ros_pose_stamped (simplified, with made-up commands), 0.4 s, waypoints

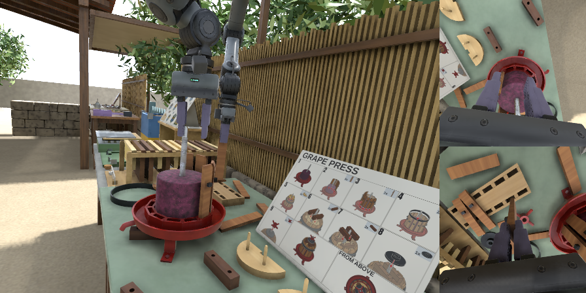R 67 -262 252, 3 1 -100, 0 100 1, 11. L 205 145 326, 0 0 -100, 98 -18 0, 40. Base. Camera 228 695 396, -15 -97 -18, -99 14 9
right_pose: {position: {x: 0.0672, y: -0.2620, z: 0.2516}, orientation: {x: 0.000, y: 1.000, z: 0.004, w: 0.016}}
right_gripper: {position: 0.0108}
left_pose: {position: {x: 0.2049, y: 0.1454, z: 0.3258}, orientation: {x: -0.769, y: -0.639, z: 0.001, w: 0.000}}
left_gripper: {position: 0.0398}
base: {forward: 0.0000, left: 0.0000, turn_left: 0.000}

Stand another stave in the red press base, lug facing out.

right_pose: {position: {x: 0.0754, y: -0.1579, z: 0.2621}, orientation: {x: 0.312, y: 0.950, z: 0.014, w: 0.019}}
right_gripper: {position: 0.0000}
left_pose: {position: {x: 0.2048, y: 0.1456, z: 0.3261}, orientation: {x: -0.770, y: -0.638, z: 0.000, w: 0.001}}
